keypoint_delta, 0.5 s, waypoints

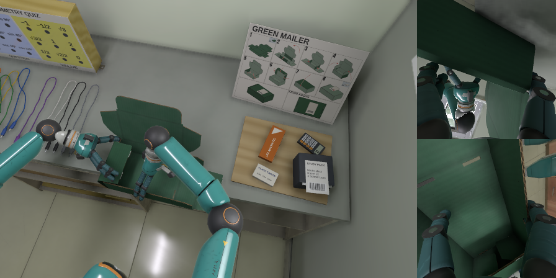R -168 975 288, -17 95 -25, -52 -31 -79, 126, tips 0 -75 146, 12 74 146, -12 74 146. L -285 943 364, 86 47 -19, 4 31 95, 126, tips 0 81 142, 12 -88 140, -12 -78 144. Base. Camera 1855, 2 91 42, 100 -3 0

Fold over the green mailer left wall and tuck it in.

R503510503491499484501497502t500504502i500501500m500495502 L496498496503491477497509515t500474508i500527510m500516506 B501500500
